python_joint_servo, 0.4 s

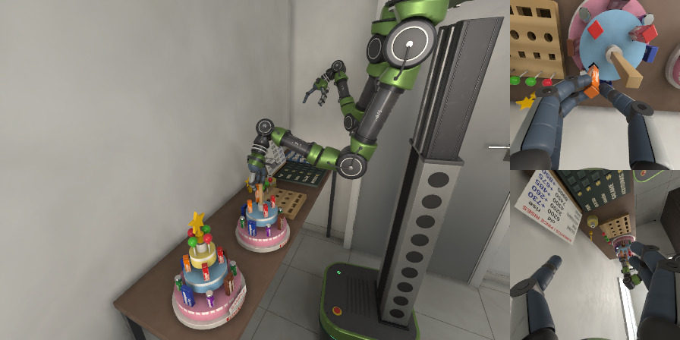R joints 57 16 130 -132 107 19, 409 -439 1262, 31 53 -79, -87 50 0, 100, tips 0 -59 146, 12 58 147, -12 58 147. L joints -6 10 102 -40 -101 -104, 539 240 1030, 7 -2 -100, 17 99 -1, 9, tips 0 13 145, 12 -14 146, -12 -12 146. Torso joints 785. Base. Camera 230 1056 1514, 32 -85 -42, -94 -34 -5
right.servo_j([0.992, 0.271, 2.278, -2.299, 1.875, 0.333])
right.gripper.move(0.100)
right.move_thumb(0.000, -0.059, 0.146)
right.move_index(0.012, 0.058, 0.147)
right.move_middle(-0.012, 0.058, 0.147)
left.servo_j([-0.104, 0.166, 1.780, -0.696, -1.765, -1.815])
left.gripper.move(0.009)
left.move_thumb(0.000, 0.013, 0.145)
left.move_index(0.012, -0.014, 0.146)
left.move_middle(-0.012, -0.012, 0.146)
torso.move(0.785)
base.move(0.000, 0.000, 0.000)

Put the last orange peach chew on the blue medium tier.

right.move_thumb(0.000, -0.060, 0.146)
left.servo_j([-0.098, 0.154, 1.759, -0.673, -1.722, -1.819])
left.gripper.move(0.000)
left.move_thumb(0.000, 0.004, 0.141)
left.move_index(0.012, -0.006, 0.143)
left.move_middle(-0.012, -0.004, 0.143)
